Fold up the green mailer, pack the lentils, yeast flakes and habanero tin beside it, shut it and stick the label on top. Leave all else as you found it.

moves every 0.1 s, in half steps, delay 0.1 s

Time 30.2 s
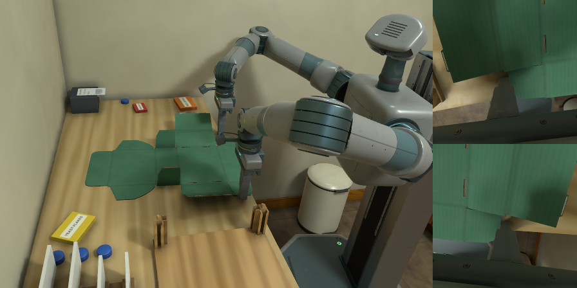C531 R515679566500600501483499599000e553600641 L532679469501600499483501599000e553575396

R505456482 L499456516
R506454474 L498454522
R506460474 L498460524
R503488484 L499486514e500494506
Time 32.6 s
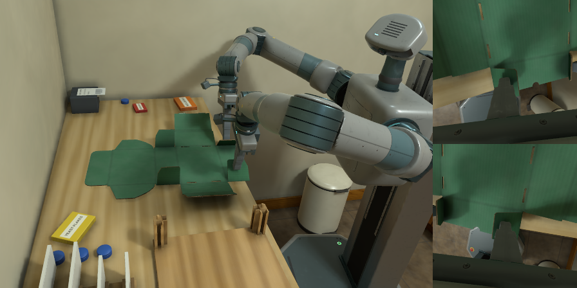C531 R520670539505596473484528595000e549599636 L527670496495596527484473595000e550576400

R506542470 L498542528e479524518
R505532482 L501532516e483520515
Le489514509
R504482496 L502482502
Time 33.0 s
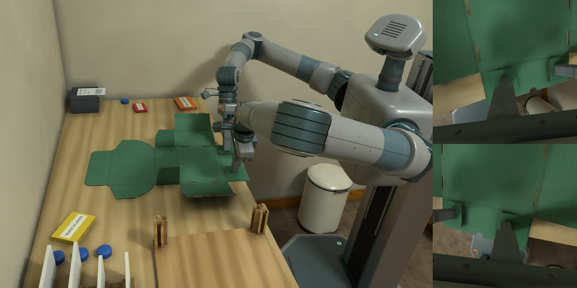C531 R520676534505595470484531594000e546604634 L526676501495595530484469594000e546581403

R504448494e502474496 L502448504
R502416496e508456499 L500414502
R502398498496504500511e514450501 L498398496500504500513
R509402487489524491500 L479402480496528504500
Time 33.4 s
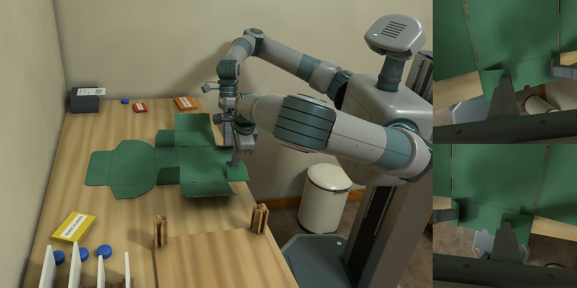C531 R520668534505595470484531594000e547600634 L526668501495595530484469594000e548578403

R516414471477546482519 L458416469492554505517
R524440454470564478500 L440444465487572509500e490518503
R526466444468570475510 L434470471485580509514e476526520
R531484438466572473500 L434488477485582511500e469528534
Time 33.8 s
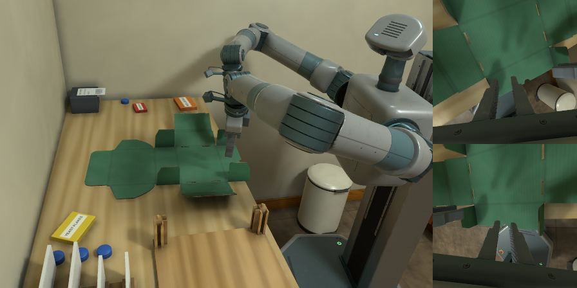C531 R523654529503590457513543589031e551595637 L518654497500596526514474595039e550576400

R531492436466572473511 L433494479485582511513
R531496436466572475500 L436496477485582513500
R529498438466570475511 L436498477485580513513
R526498442468564477500e500498498 L439498479485574513500
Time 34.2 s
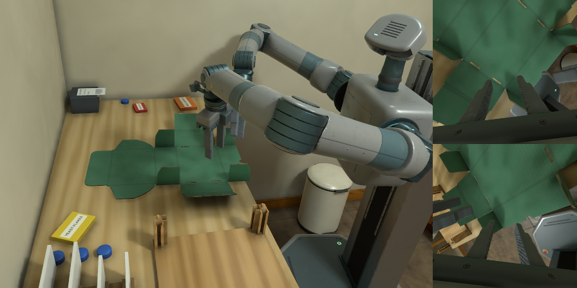C531 R528653518493580440554553565053e554596640 L507653493505598517559484579065e545581406

R526502448470560478500e492504493 L443498482487568511500
R524514454473556480507e479530486 L443498482487568511513
R523540458475552480500 L439498479487572511500
R517562463477544484500 L439506481487570511505e481514541
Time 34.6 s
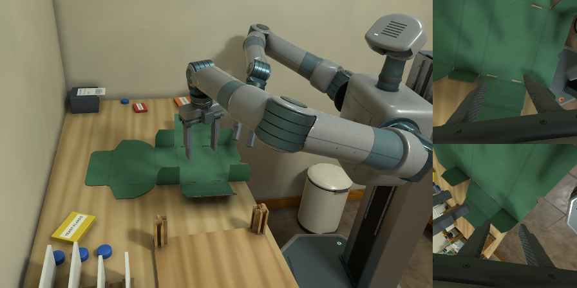C531 R532655509480571432579553532060e553597639 L496653490504600507587493548079e541584413

R510572475485528491500 L451522486489556509500e483516533
R505564488 L469532490492538505500
R502540496 L485526493496520504500
hold
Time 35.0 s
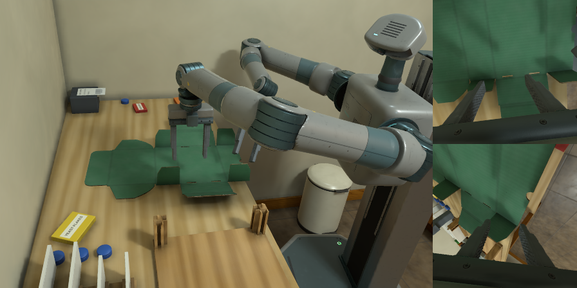C531 R533666506473566430585550514060e547611636 L488657488501600500598499518084e538586418

R502502498500500500500
hold
hold
hold
hold
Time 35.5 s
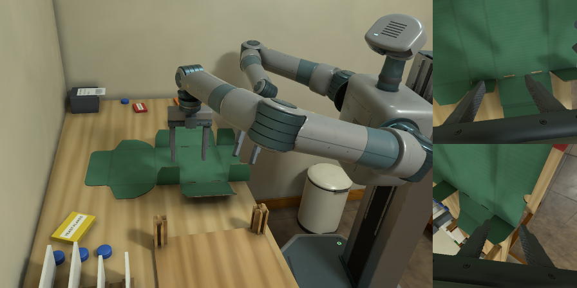C531 R533667506473566430585550514060e547614637 L488658487500600500599500517084e538587418

hold
R500500498
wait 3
R502520500 L502498502
R500542504e502530504 L500502506
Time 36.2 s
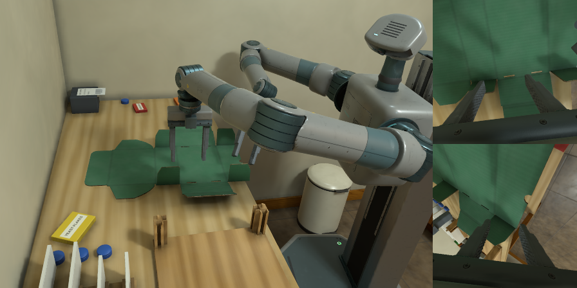C531 R533668506473566430585550514060e547614636 L488658487500600500599500517084e538587418

R494556506 L500526506
R488554503 L500554504
R478538498 L502584500e486542499
R474524496 L502600498
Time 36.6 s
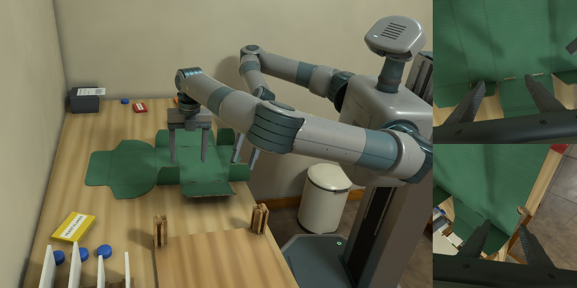C531 R532676506473566430585550514060e547619637 L487662488500600500599500517084e537590419

R478510496 L502594498500500502500
R490502497 L504574500
R498488498500500496500 L502542500
R498474498503500490500
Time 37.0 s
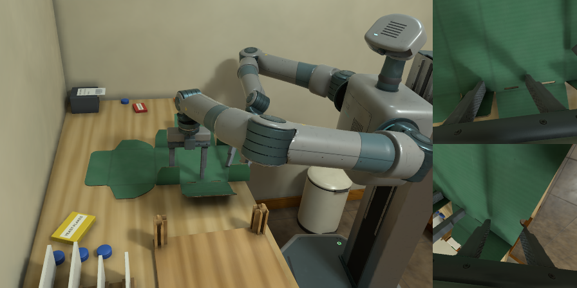C531 R528679506473566430585550514060e547621637 L487678488500600500599500517084e535598419

R494462498503500484500 L502514498
R486454497504500480500
R478452494504500472500
R468452494507500464500
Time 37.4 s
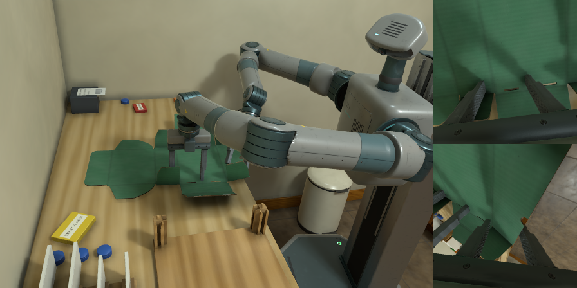C531 R527674506479569431589543515061e546614636 L487678489500600500599500517084e535599419

R459456491507502456500
R451460488507502454500
R451470488507502454500
R459478489507502460484e469502458
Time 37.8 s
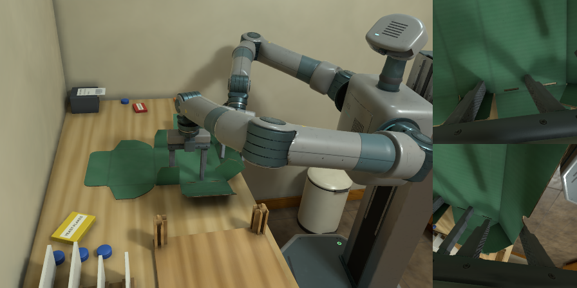C531 R522667505497575434597519517062e544604631 L487678489500600500599500517083e534599419

R473484492504502474500e478502468
R484488495501502488463e489498483
R496492498
R504496500500502500480
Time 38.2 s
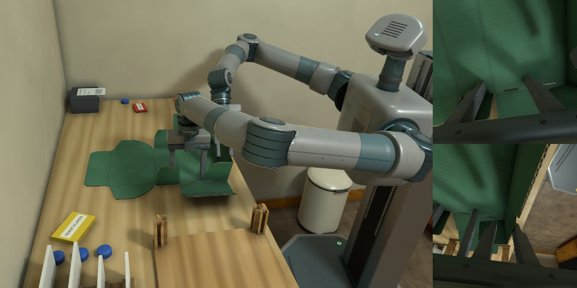C531 R517664504511577437599500517020e540604625 L487678489500600500599500517083e535599419

hold
hold
hold
hold
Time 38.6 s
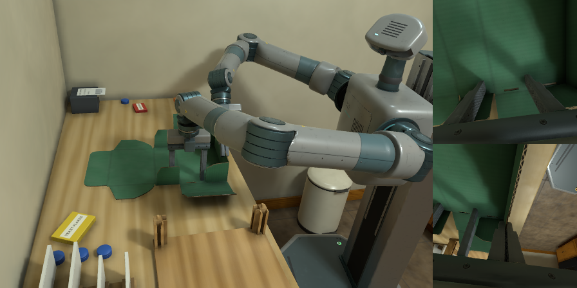C531 R517664504511576436599500517002e540604626 L487678489500600500599500517083e535599419

hold
hold
R500496500
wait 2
L502486496
L494460496
L465450489
L431454485500498502500e493490534
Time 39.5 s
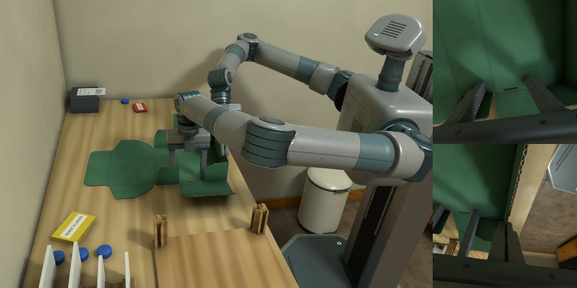C531 R517664504510576436599500517002e540603626 L487677488500600500599500517084e535598419

L413470479e486504547
L415480478e486510547
L446486470e492510521
L483492465e501506490
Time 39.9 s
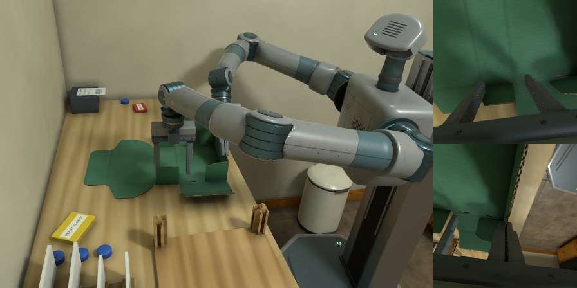C531 R517663504510576436599501517002e540603626 L474671485500600500598500518084e533597424

L518496471e506498472
L535496487e508494471
L536490499e507490481
L532482504
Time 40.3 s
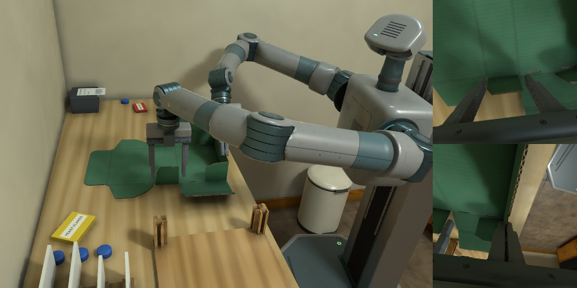C531 R517663504510576436599501516002e540603626 L474670481500600500598500518084e534596421

L534474505
L540468507
L550464508
L559464511
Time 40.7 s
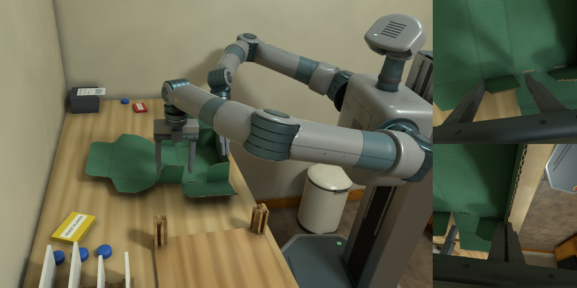C531 R518664504512576437598499518002e540604626 L478666481498600500598502518086e536593418

L569472511
L575480514e511480485
L577490514e511484483
L577500514e507492486
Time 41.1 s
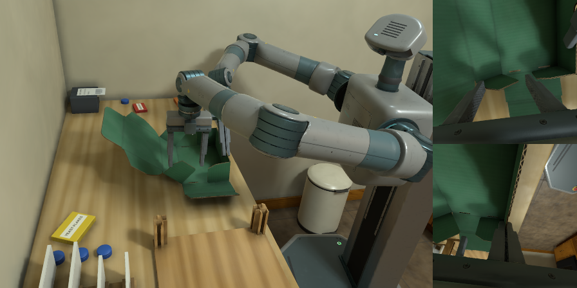C531 R518664504513576437598499518002e540604626 L488660483497600500598503518085e539588414

L569510511e505500486
L561518511e501506492
L546524507e498510496
L532528506
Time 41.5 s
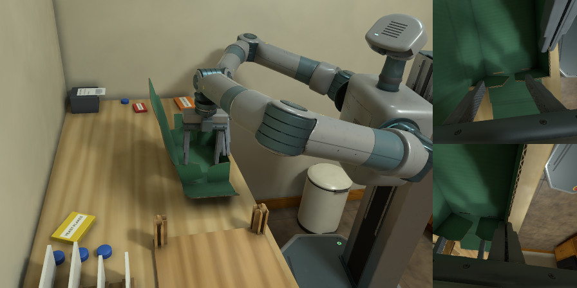C531 R518664504512576437598499518002e540604626 L499659486497600499598503518084e541585411

L518524503
R496496500
hold
L512522503
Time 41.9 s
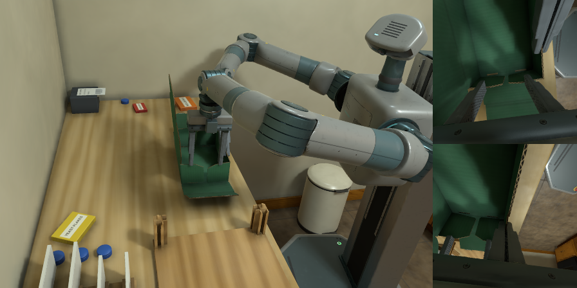C531 R518664504512577437598500518002e540604626 L501660486497600500598503518081e541585411

hold
R494496498500502500523
hold
hold
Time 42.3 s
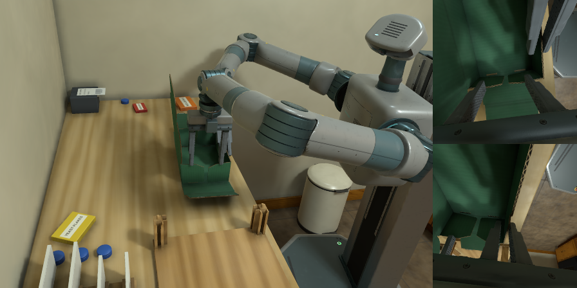C531 R517664504511576437598500517025e540604626 L502660486499600500598501518083e541585411

hold
R500494502
R499476516
R493454534500498502500
R485438561501490508500
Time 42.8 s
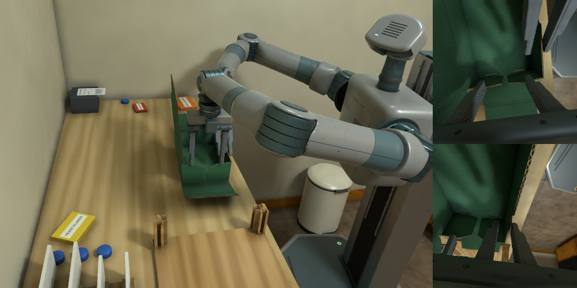C531 R517663505511577437599500517025e540603626 L502660486500600500598500518083e541586411

R473436588503476516494
R459452615506458527500e533500543
R450470631508442533490e527506536
R443484640509434539500
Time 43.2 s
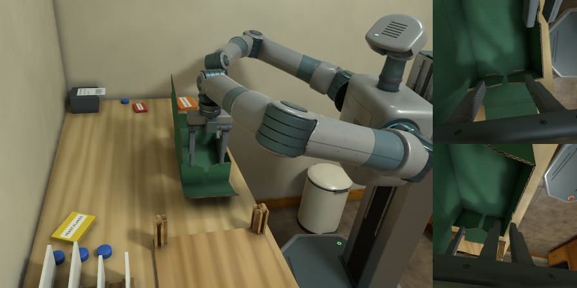C531 R513653518512578439596508528019e546602634 L502660486500600500598500518083e541586411

R441488642511430541495
R441490644511430541500
R439490644511430541500e511506513
R437492644511430543500e513500513
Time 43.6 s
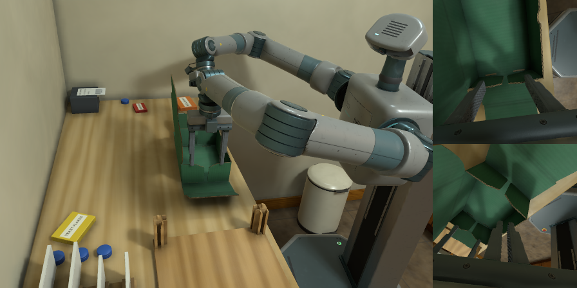C531 R503650542515584449573526563010e550604639 L502660486500600500598500518083e541585411

R437492644511432543489e511496511
R437492642513432543500e511498511
R438500636511434541500e507502509
R447530614509444535500
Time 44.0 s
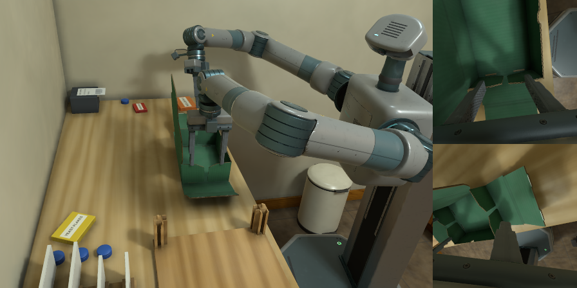C531 R492648567512590459534535587000e553604642 L502660486500600500598500518083e541586411

R459566585508456527500
R476594548507474517500
R489606519
R498598502
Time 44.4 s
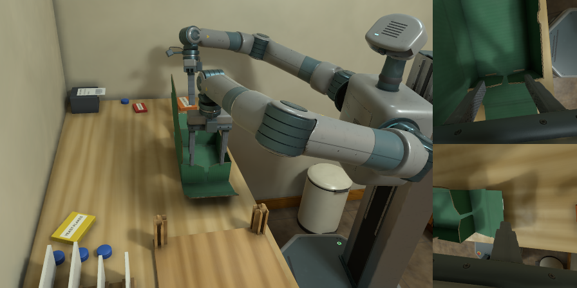C531 R484657584507593465502535594000e555608644 L502660486500600500598500518083e541586411

R500582496502498502500
R500552496
hold
R500506498
